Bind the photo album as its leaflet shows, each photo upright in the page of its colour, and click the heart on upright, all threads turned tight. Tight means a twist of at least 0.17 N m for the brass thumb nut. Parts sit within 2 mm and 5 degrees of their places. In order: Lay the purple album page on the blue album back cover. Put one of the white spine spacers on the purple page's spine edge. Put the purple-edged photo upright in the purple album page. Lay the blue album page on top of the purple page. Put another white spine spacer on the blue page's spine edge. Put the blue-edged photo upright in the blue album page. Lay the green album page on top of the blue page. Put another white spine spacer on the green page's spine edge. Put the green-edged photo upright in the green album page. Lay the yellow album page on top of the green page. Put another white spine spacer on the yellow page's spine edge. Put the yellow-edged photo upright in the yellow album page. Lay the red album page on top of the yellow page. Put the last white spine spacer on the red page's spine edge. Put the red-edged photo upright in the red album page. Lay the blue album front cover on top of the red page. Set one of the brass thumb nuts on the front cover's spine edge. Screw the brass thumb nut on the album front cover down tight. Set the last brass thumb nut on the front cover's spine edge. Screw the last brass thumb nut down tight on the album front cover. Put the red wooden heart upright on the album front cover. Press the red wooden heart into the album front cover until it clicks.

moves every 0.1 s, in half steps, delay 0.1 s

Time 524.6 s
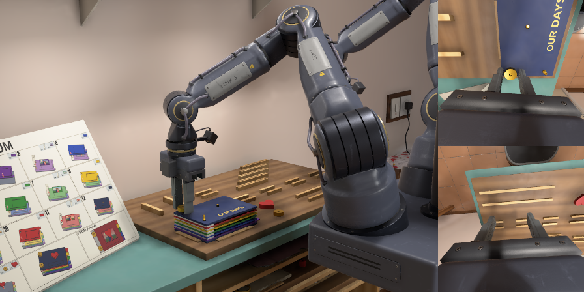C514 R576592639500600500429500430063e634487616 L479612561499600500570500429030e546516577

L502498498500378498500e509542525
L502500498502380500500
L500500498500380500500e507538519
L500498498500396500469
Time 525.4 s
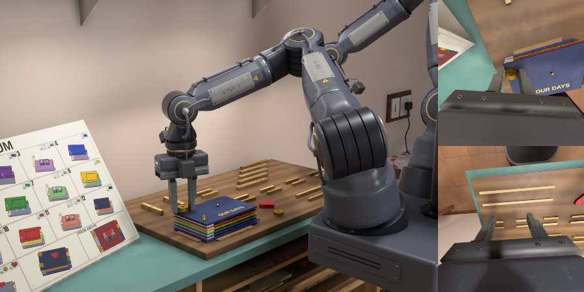C514 R576592639500600500429500430063e634487616 L479612561500600500596500528024e549526583

L502498498500624500500e489464479
L502498498500624500500
L502498498500624500500e486464474
L502498498500624500500
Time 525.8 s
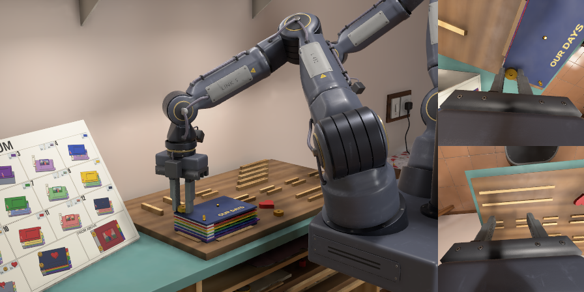C514 R576592639500600500429500430063e634487616 L479612561500600500582500442024e547518578

L502498498500624500500e481462468
L502498498500624498500
L502498500500624498500e477462465
L502498498500626500500
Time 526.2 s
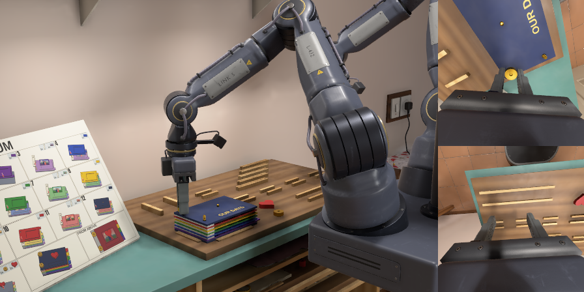C514 R576592639500600500429500430063e634487616 L479612561499600500507500400024e543509571

L502498498500624500500e476466459
L502498498500624500500
L502498498500624500500e474470455
L502498498500622500500
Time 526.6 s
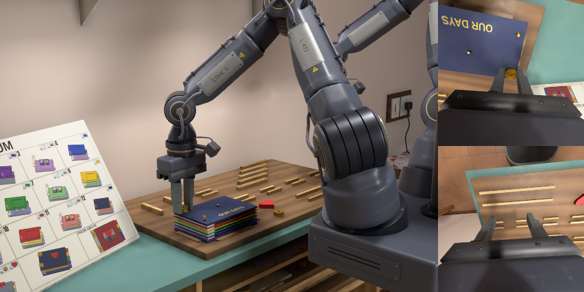C514 R576592639500600500429500430063e634487616 L479612561499600500426499433024e538502562

L502498500500622500500e469476454
L502498500500624500500
L502498500500626500500e469482452
L502498498500624500500
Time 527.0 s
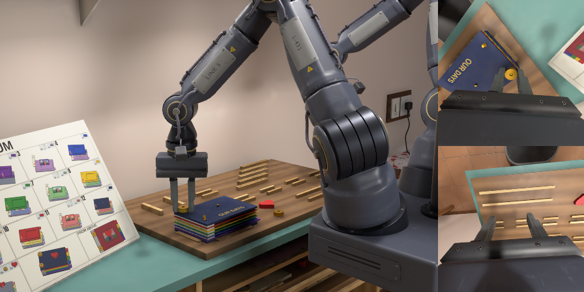C514 R576592639500600500429500430063e634487616 L479612561499600500401499515024e532496552

L502498498502622500500e470488456
L502498500502624498500
L500498500500624500500
L500498500500614500500
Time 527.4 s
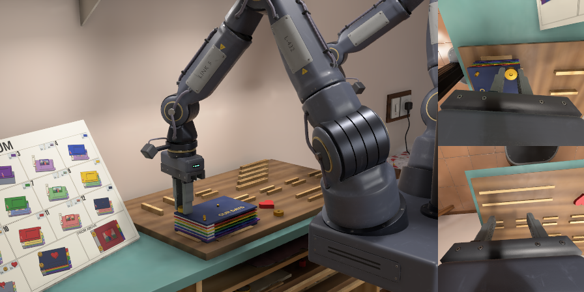C514 R576592639500600500429500430063e634487616 L479612561500600500451500587024e526493543

L500498500500574500500
hold
L502498498500504500500
hold
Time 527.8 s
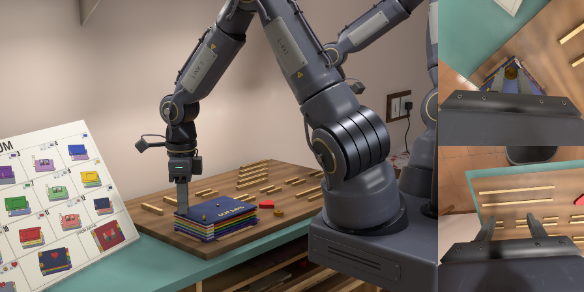C514 R576592639500600500429500430063e634487616 L479612561500600500503500600024e521492536

L502498498500492500510e507500507
L502498498500450500507e515502522
L502498498500406500500
L502498500500380500500e528506545
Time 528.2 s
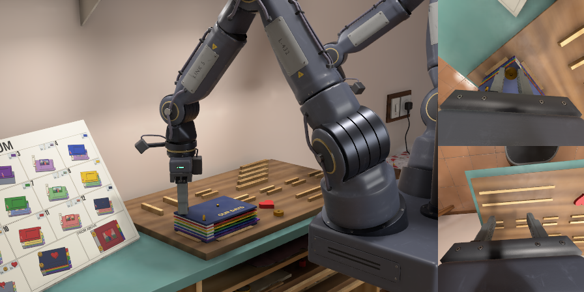C514 R576592639500600500429500430063e634487616 L479612561500600500490500600030e523493538

L502500498500376500500
L502498498500378500500e529514550
L502498498500376500500
L500500500500378500500
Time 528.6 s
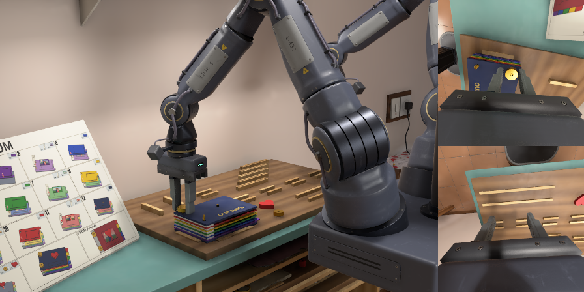C514 R576592639500600500429500430063e634487616 L479612561500600500417500556031e529494547

L502500498500378500500e529524552
L500500498500378500500
L502498498500376500500e530532554
L500498498500376500500
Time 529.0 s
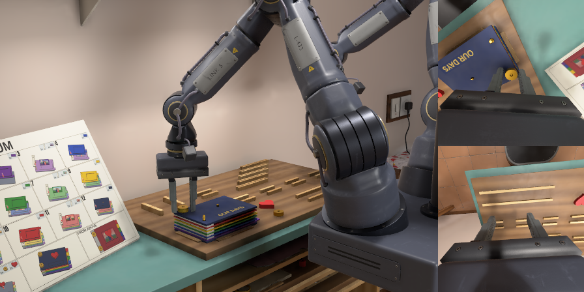C514 R576592639500600500429500430063e634487616 L479612561500600500404500472031e535498557

L502500498500380500500e527536547
L502500498500376500500
L502500498502378500500e522540543
L500498498502376500500
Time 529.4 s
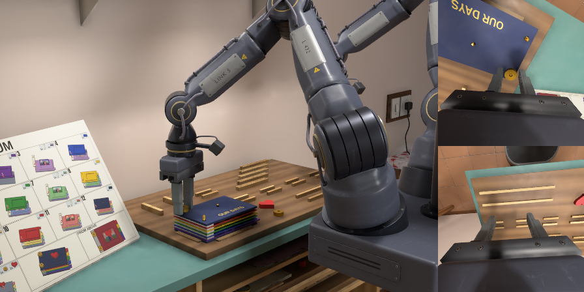C514 R576592639500600500429500430063e634487616 L479612561500600500461500408031e541505567

L500500498500380500500e517542538
L500500498500376498500
L502500498500376500500e515544532
L500498498502376500500e515544532
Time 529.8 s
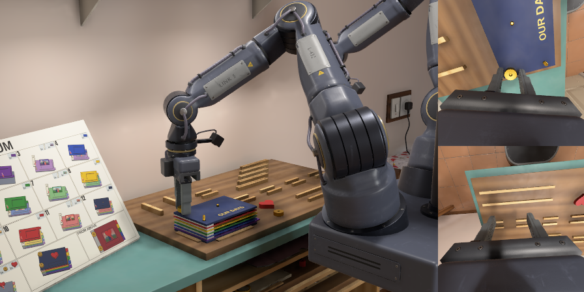C514 R576592639500600500429500430063e634487616 L479612561500600500547500412031e545514575

L502498498500376500500
L502500498500376500500e509540523
L502500498500378500500
L500498498502378500500e507538519
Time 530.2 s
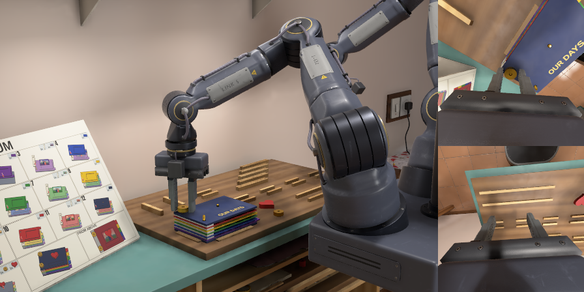C514 R576592639500600500429500430063e634487616 L479612561500600500598500482031e548522581

L500498498502394500469
L500500498500476500500
L500500498500568500500e497484492
L502500498500616500500
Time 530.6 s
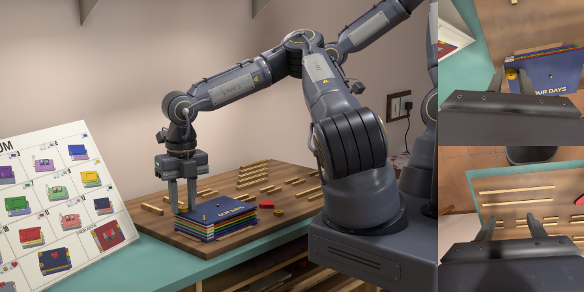C514 R576592639500600500429500430063e634487616 L479612561500600500591500542031e549527583

L502500498500622500500e491466481
L502500498500622500500
L502500498500624500500e489464477
L502500498500626500500
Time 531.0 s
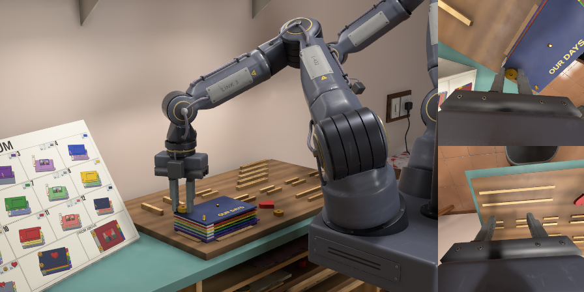C514 R576592639500600500429500430063e635487616 L479612561500600500591500459024e547520579

L502500498500626500500e484462472
L504500497500624500500
L504500497500624500500e479462467
L504500497500624498500
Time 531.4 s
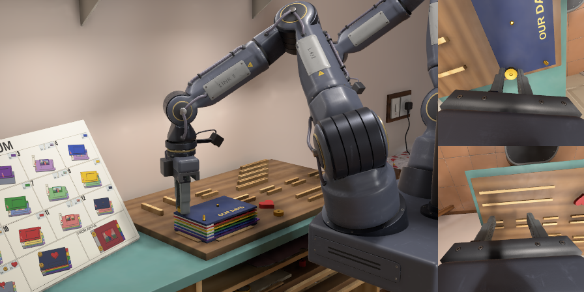C514 R576592639500600500429500430063e634487616 L479612561499600500525500403024e544512573

L504500497500626498500e474464461
L504500497500622498500
L504500497500624500500e472466455
L504500497500624500500
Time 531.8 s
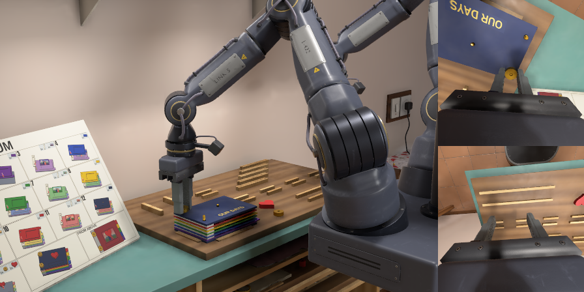C514 R576592639500600500429500430063e634487616 L479612561499600500440499420024e540504565

L504500497500626498500e469472454
L504500497500626498500
L502498498500626498500e469478452
L502498498502622500500
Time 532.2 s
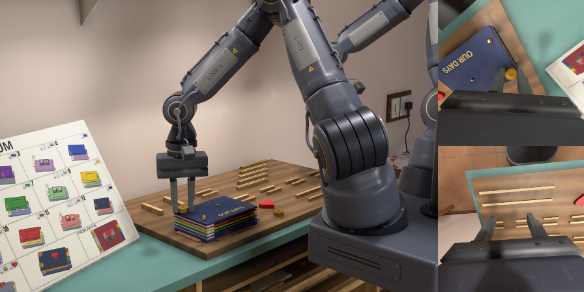C514 R576592639500600500429500430063e634487616 L479612561499600500400499497023e533497555

L502498498502622500500e469484454
L502498498500624500500
L502498498500622500500
L502498500500622500500e472492455
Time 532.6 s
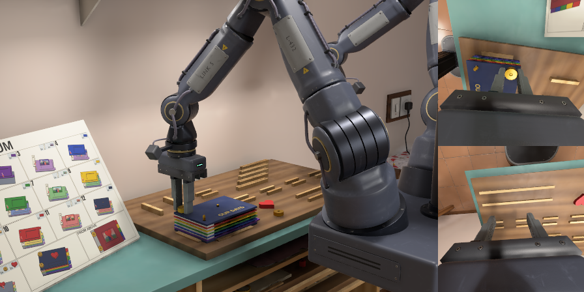C514 R576592639500600500429500430063e634487616 L479612561500600500435500576023e527494545

L502498500500614500500
L502498500500574500500
L502498500502532500500
hold
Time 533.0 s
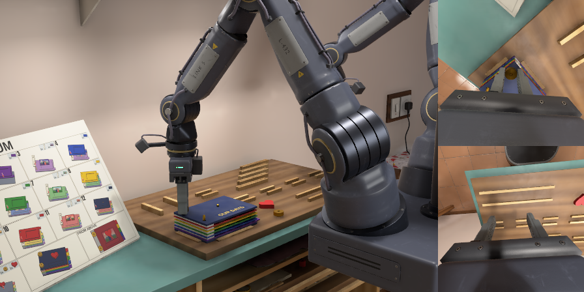C514 R576592639500600500429500430063e634487616 L479612561500600500505500600023e522492537

hold
hold
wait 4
L502498500500450500510e513504524
L502498500500400500507
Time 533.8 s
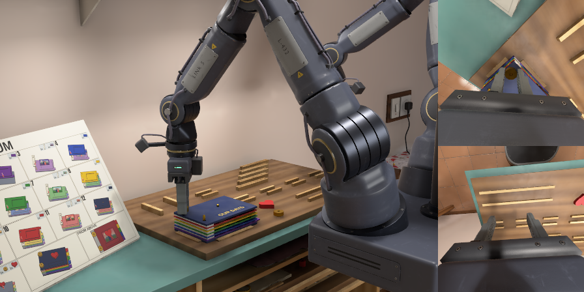C514 R576592639500600500429500430063e634487616 L479612561500600500508500600023e522492537

L502498500500378500500
L504498499500374500500e529512550
L504498497500376500500
L502500498500374500500e532518554
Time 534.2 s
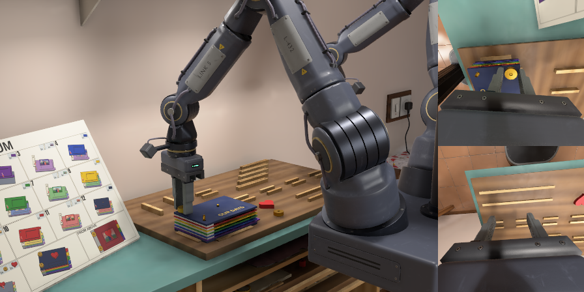C514 R576592639500600500429500430063e634487616 L479612561500600500435500576030e527493545

L500500498500378500500
L500500500500376500500e529526552
L500498498500378500500
L502498498500378500500e527532551
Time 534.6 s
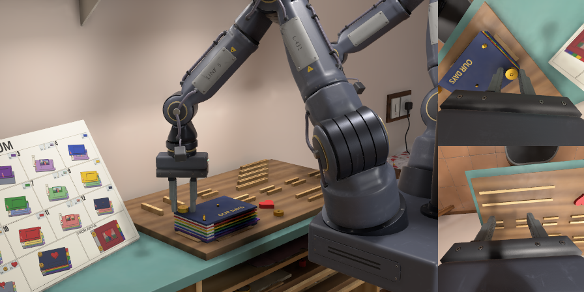C514 R576592639500600500429500430063e634487616 L479612561500600500400500495030e534497555

L502500498500376500500
L502500498500376500500e525538549
L500500498502376500500e525542547
L500498498502376500500
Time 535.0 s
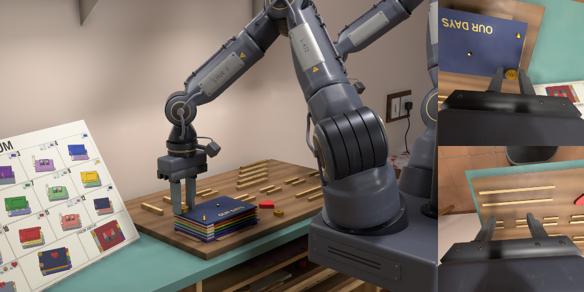C514 R576592639500600500429500430063e634487616 L480612561500600500441500419030e540504565

L502500498500378500500e520542540
L502500498500376500500
L500500498500378500500e515544536
L499498496502374500500
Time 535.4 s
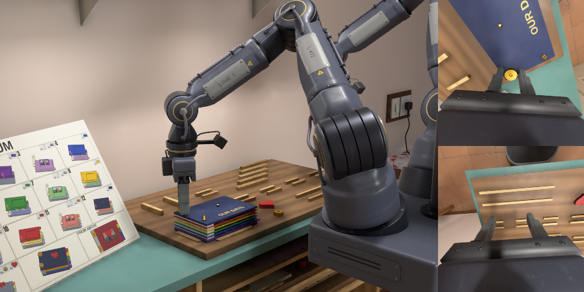C514 R576592639500600500429500430063e634487616 L479612561499600500526500403030e545512574

L500498498502376500500e512544531
L502500498502374500500
L502500498500376500500e511542525
L502500498500374498500
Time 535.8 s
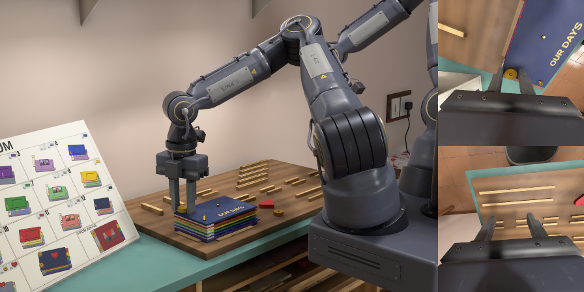C514 R576592639500600500429500430063e634487616 L479612561499600500591501460030e548521580

L502500498500376500500e507538519
L500500498500390500469
L502498498500476500500e501510504
L500498498502566500500
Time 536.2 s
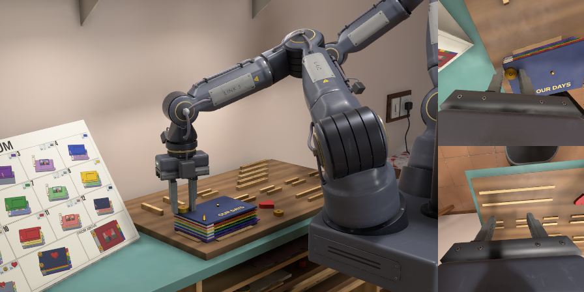C514 R576592639500600500429500430063e634487616 L479612561500600500590500544030e550528584

L502500498500614500500e492470485
L502500498500624500500
L502500498500624500500e489466479
L502500498502626500500
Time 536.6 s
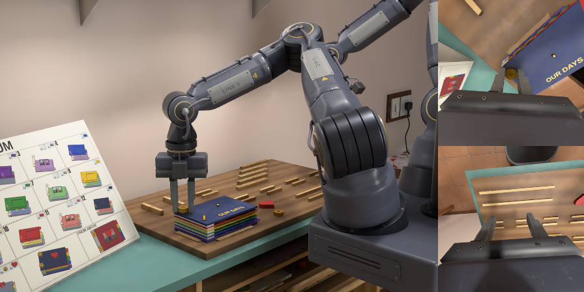C514 R576592639500600500429500430063e634486616 L479612561500600500598500482023e548523581

L502500498500624500500e487464476
L502500498500626500500
L504498497500624500500e484464470
L504498497500624500500
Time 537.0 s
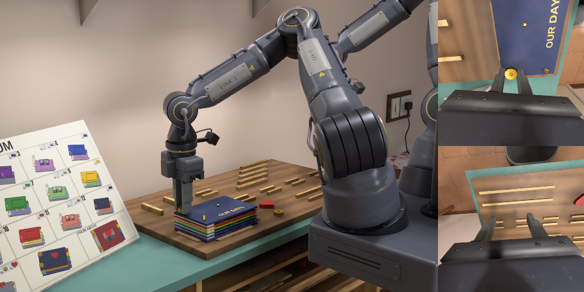C514 R576592639500600500429500430063e634487616 L479612561499600500547500412023e545514576

L504500497500624500500e479462465
L502500500500622500500
L502498498500622498500e474466461
L502498498500624498500
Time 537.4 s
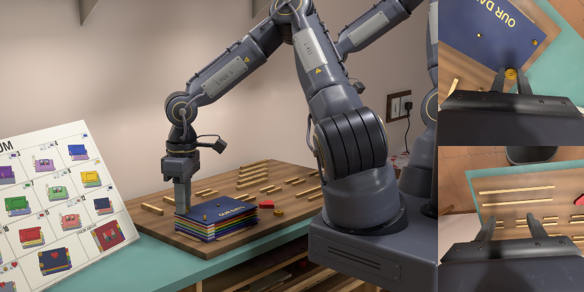C514 R576592639500600500429500430063e634487616 L479612561499600500461500408023e541506568

L502498498500626500500
L502498498500626500500e471468453
L502498498500624500500
L502498500500624500500e471478453
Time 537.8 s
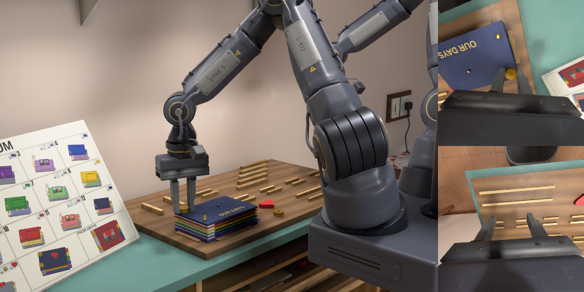C514 R576592639500600500429500430063e634487616 L479613561500600500404500473023e536499559

L502498500500624500500
L502498500502622500500e469484454
L502498500502624500500
L502498500500624500500
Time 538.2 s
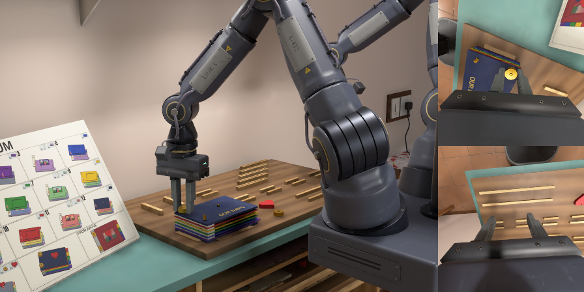C514 R576592639500600500429500430063e634487616 L479613561500600500419500558023e530495549

L500498500500622500500e470492456
L500498500502616500500
L500498498502576500500
hold
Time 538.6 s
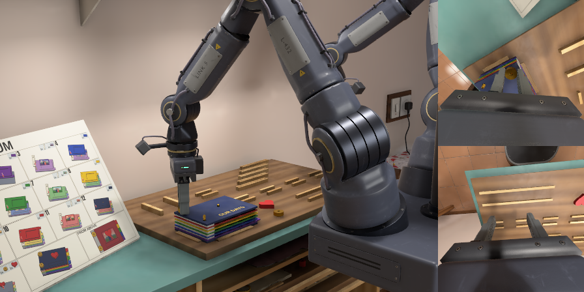C514 R576592639500600500429500430063e634487616 L479613561500600500493500600023e523493539

hold
L502498500500500500500
hold
hold
L502498498500450500510e513502522
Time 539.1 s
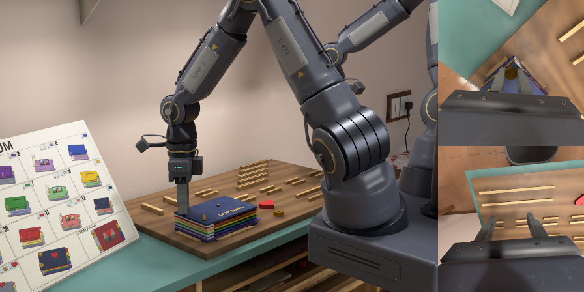C514 R576592639500600500429500430063e634487616 L479613561500600500506500600023e522492538

L502498498500400500508
L502498498500378500500e531510548
L502498498500376500500
L502500500500374500500
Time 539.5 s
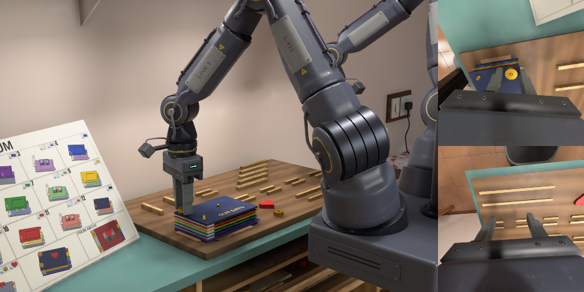C514 R576592639500600500429500430063e634487616 L479613561500600500441500581031e526493544

L502500498500378500500e529518552
L500500498500376500500
L500498498500374500500
L500498498500374500500e529530552
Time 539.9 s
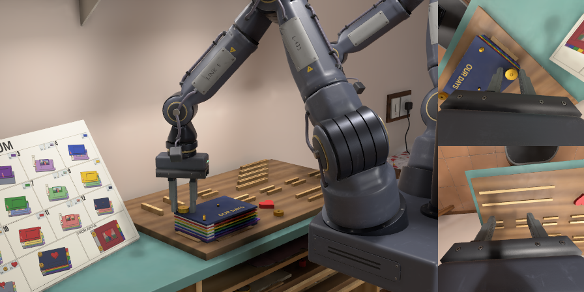C514 R576592639500600500429500430063e634487616 L479613561500600500400500506031e533497554

L502500498500376500500
L502500500500376500500e527538553
L502500498500376498500
L500498498500374500500e525542547
